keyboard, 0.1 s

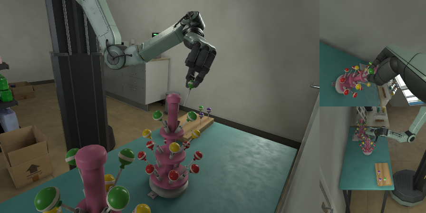R 106 119 546, -30 88 -37, 28 -29 -92, 11, tips 19 33 149, 21 73 150, 9 54 76, -13 51 67. Base. Camera 418, 1 35 94, 100 -3 0

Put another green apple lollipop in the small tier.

> a2 f2 s10 k1 x11
